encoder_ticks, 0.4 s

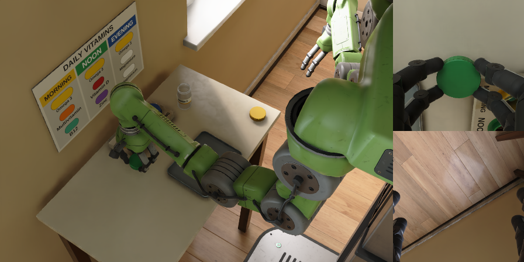R joints 62 -15 55 58 138 122 21, 269 -550 -8, 0 0 -100, 57 82 0, 126, tips 18 -74 147, 18 74 147, -18 74 147, -18 -74 147. L joints -5 4 48 55 128 136 -47, 545 157 59, -1 1 -100, 100 0 -1, 33, tips 19 24 146, 18 -24 146, -18 -25 146, -18 25 146. Torso joints 757. Base. Camera 17 667 1144, 33 -50 -80, -84 -54 0
2752,1875,2679,2710,3617,3437,2287,126,18,-74,147,18,74,147,-18,74,147,-18,-74,147,1990,2090,2590,2677,3508,3600,1519,33,19,24,146,18,-24,146,-18,-25,146,-18,25,146,757,0,0,2048

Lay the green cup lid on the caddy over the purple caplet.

2753,1874,2680,2710,3617,3438,2286,126,18,-74,147,18,74,147,-18,74,147,-18,-74,147,1891,2354,2395,2542,3594,3476,1700,18,18,13,143,18,-7,141,-18,-9,141,-18,7,141,757,0,0,2048
